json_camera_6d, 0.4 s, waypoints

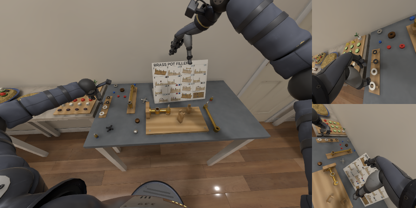R 108 -212 466, 0 68 74, -58 -60 55, 96, tips 15 -12 123, 21 106 124, 4 106 125, -13 107 122, -28 104 102. L -378 -22 708, 0 68 73, 56 60 -56, 39, tips 15 -20 124, 24 -73 125, 6 -74 125, -10 -40 66, -22 -39 60. Base. Camera 608, 0 -68 -74
{"right": {"position": [0.108, -0.212, 0.466], "rotation": [-0.813, 0.428, -0.395, -0.582, -0.600, 0.548], "gripper": 0.096, "thumb": [0.015, -0.012, 0.123], "index": [0.021, 0.106, 0.124], "middle": [0.004, 0.106, 0.125], "ring": [-0.013, 0.107, 0.122], "little": [-0.028, 0.104, 0.102]}, "left": {"position": [-0.378, -0.022, 0.708], "rotation": [0.826, -0.414, 0.384, 0.564, 0.603, -0.564], "gripper": 0.039, "thumb": [0.015, -0.020, 0.124], "index": [0.024, -0.073, 0.125], "middle": [0.006, -0.074, 0.125], "ring": [-0.010, -0.040, 0.066], "little": [-0.022, -0.039, 0.060]}, "base": [0.000, 0.000, 0.000]}

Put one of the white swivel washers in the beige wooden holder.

{"right": {"position": [0.108, -0.212, 0.465], "rotation": [-0.813, 0.428, -0.395, -0.583, -0.600, 0.548], "gripper": 0.096, "thumb": [0.015, -0.012, 0.123], "index": [0.021, 0.106, 0.124], "middle": [0.004, 0.106, 0.125], "ring": [-0.013, 0.107, 0.122], "little": [-0.028, 0.104, 0.102]}, "left": {"position": [-0.384, -0.006, 0.747], "rotation": [0.784, -0.457, 0.419, 0.620, 0.578, -0.531], "gripper": 0.039, "thumb": [0.015, -0.020, 0.124], "index": [0.024, -0.073, 0.125], "middle": [0.006, -0.074, 0.125], "ring": [-0.010, -0.040, 0.066], "little": [-0.021, -0.039, 0.060]}, "base": [0.000, 0.000, 0.000]}
